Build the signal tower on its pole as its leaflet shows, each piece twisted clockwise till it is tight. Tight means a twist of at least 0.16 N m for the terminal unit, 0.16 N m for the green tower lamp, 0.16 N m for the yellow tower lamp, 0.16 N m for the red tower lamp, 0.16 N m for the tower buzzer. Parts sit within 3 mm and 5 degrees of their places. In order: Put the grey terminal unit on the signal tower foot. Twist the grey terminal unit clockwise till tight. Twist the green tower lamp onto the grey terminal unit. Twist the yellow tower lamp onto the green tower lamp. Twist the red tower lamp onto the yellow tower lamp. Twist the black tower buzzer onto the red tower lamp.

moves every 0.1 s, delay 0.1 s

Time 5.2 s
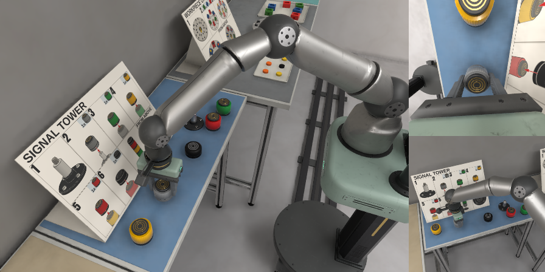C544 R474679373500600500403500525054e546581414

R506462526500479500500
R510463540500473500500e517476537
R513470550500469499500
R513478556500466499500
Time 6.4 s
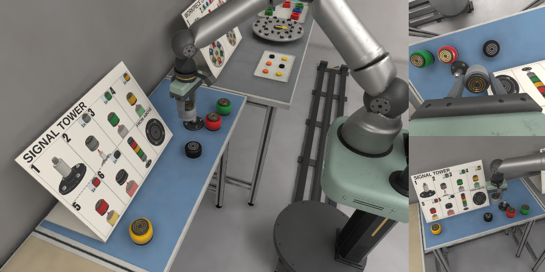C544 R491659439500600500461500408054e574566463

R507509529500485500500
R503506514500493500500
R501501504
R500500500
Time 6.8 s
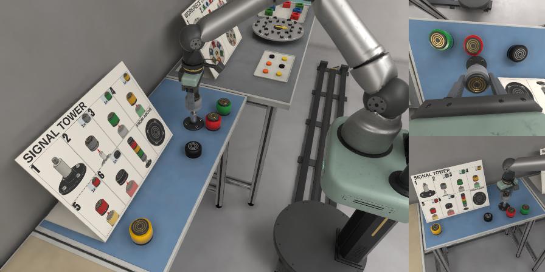C544 R494662450500600500479500402054e576569468

hold
R500501500
R499504500
R499507500
R499508500
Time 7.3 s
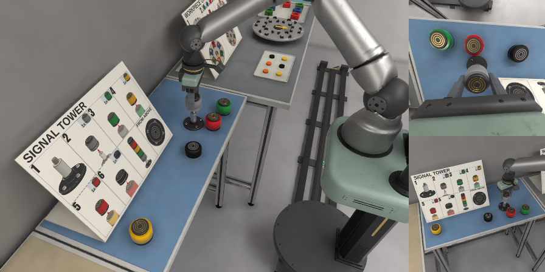C544 R494663450500600500479500402054e575570469

R500508500
R500508500
R500508500
R500505500500501500500
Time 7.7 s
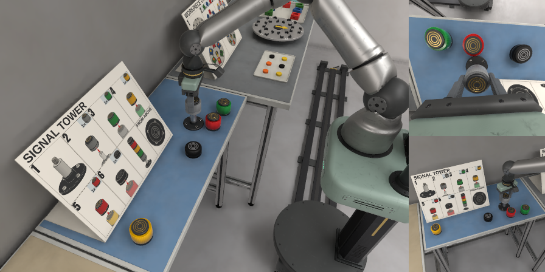C544 R494667450500600500479500402054e574571469

R500502500500505500500
R500502500500517500500
R500502500500530500500
R500502500500543500500
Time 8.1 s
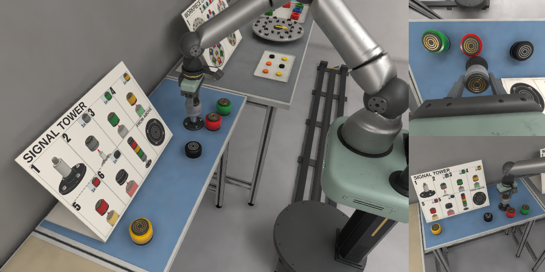C544 R494667450500600500462500408054e574570467

R500502500500553500500
R500502500500556500500
R500502499500557500500
R500502499500557500500
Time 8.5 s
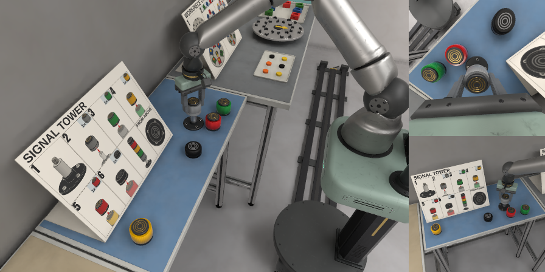C544 R494667450500600500407500462054e572565459

R500502499500557500500
R500502499500557500500e496494485
R500502499500556500500
R500502499500556500500
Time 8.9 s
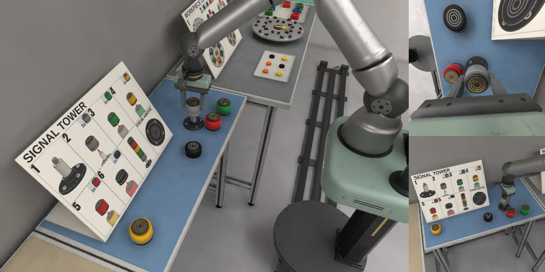C544 R494667450500600500411500546054e571561451

R500502499500557500500
R500502499500557500500
R500502499500557500500
R500502499500557500500
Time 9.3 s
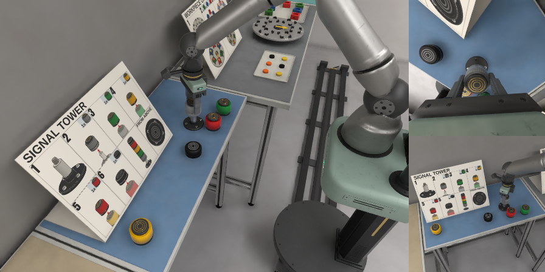C544 R494667450500600500478500598054e569559443

R500502499500557500500
R500502499500557500500
R500502499500557500500
R500502499500557500500
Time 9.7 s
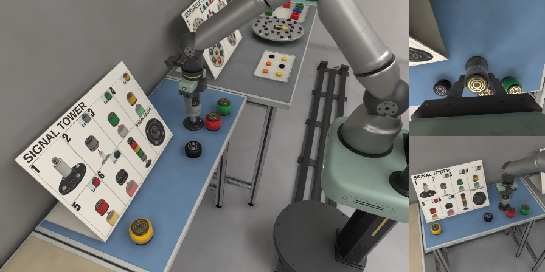C544 R494667451500600500551500586054e567558437

R499502499500557500500
R499502499500556500500
R499502499500556500500
R500501500500557500500
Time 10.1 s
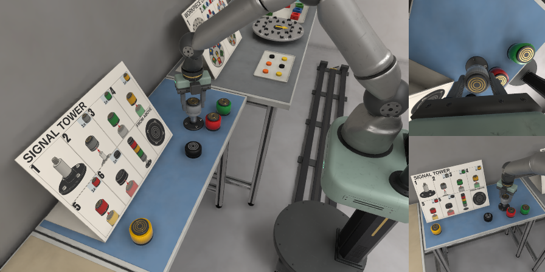C544 R494668451500600500600500506054e565558428

R500501500500557500500e496501486
R500501500500557500500
R500501500500556500500
R500501500500556500500
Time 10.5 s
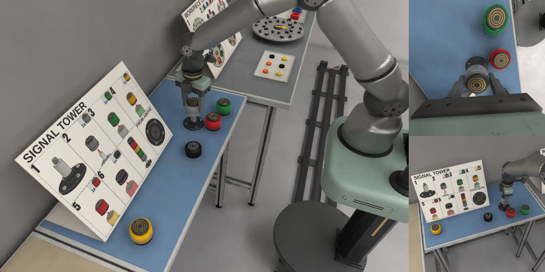C544 R494668451500600500576500435054e563558423

R500501500500556500500
R500501500500556500500
R500501500500553500500
R500501500500532500500
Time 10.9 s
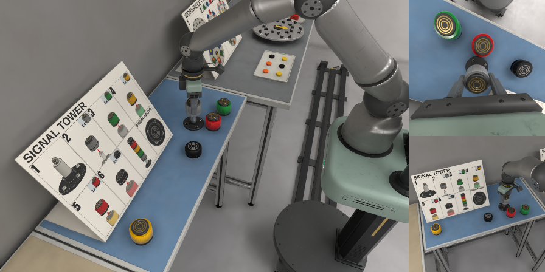C544 R494668451500600500490500400054e561561413

R500501500500511500500
hold
hold
R500501500500500500511
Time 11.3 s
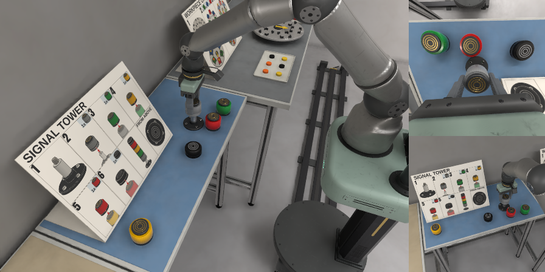C544 R494668450500600500471500404054e560561412

R500501500500497500500
R500500500500479500500
R500498500500459500500
R499498500500448500500
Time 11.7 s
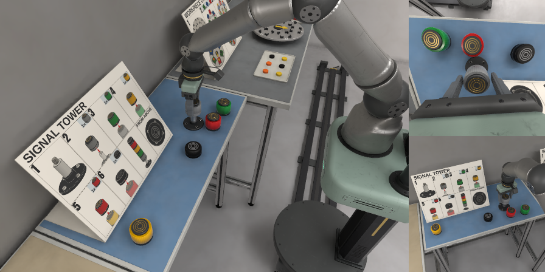C544 R494668450500600500493500400065e561560415

R499500500500444500500
R500501500500443500500
R500500500500442500500
R500500500500442500500e506497521
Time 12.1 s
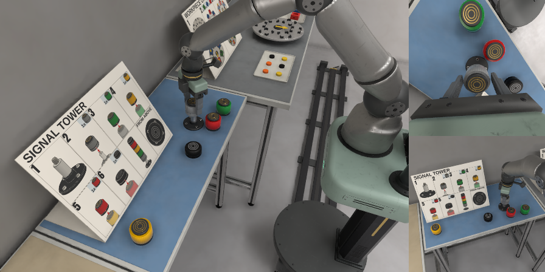C544 R494668450500600500571500430065e563558422

R500500500500442500500
R500500500499443500500
R500500499499443500500
R500500500500442500500
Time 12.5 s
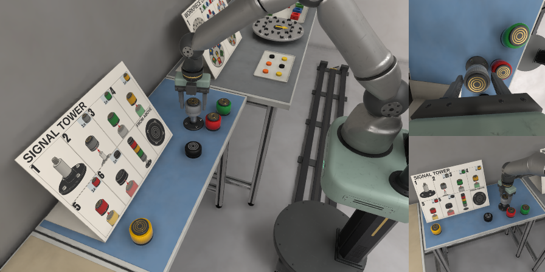C544 R494668450500600500599500512065e566558431

R500500500500442500500
R500500500500443500500
R500500500500443500500
R501500500500442500500
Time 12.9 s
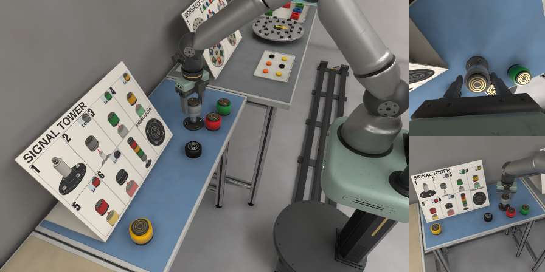C544 R494668450500600500553500585065e568558438

R500501500500442500500
R500501500500443500500
R500500500500443500500
R500499500500442500500
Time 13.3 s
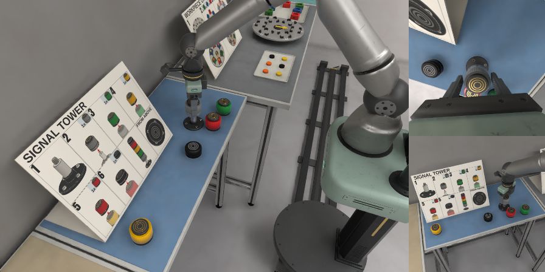C544 R494668450500600500467500594065e570560446

R500500500500442500500e504507521
R500501500500443500500
R500500501500443500500
R500500500500442500500
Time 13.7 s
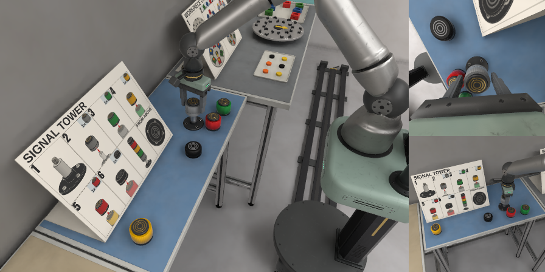C544 R494668450500600500406500534065e571563455

R500500500500442500500
R500500500500442500500
R500500500500443500500
R500501500500443500500
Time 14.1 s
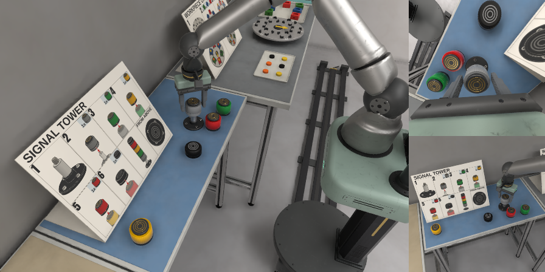C544 R494667450500600500415500448065e573567462

R500501500500445500500e504513519
R500500500500458500500
R500500500500474500484
R500500499500487500500
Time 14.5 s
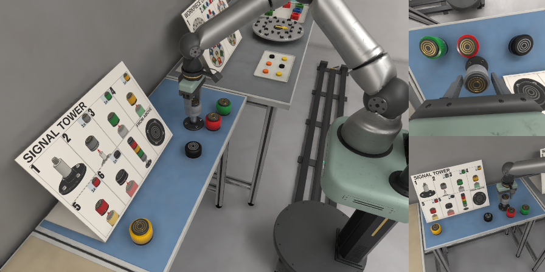C544 R494668450500600500470500404063e574571468

R500500499499498500500
R500500499499514500500
R500501499500530500493
R500501499500544500504
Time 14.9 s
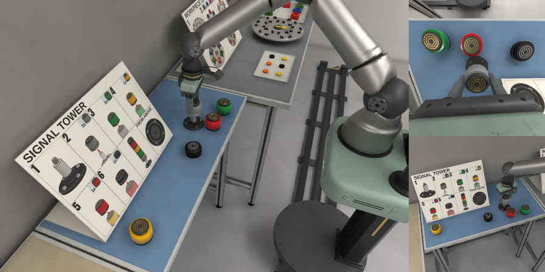C544 R494668451500600500463500407054e574570466

R500501499500553500500
R500501499500555500500
R500501499500556500500
R500501499500556500500
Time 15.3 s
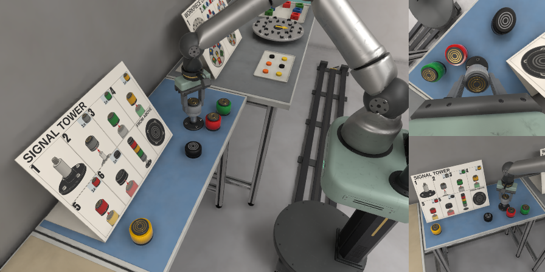C544 R494668451500600500407500462054e572565459

R500501499500556500500e497492485
R500501499500556500500
R500501499500556500500
R500501499500557500500
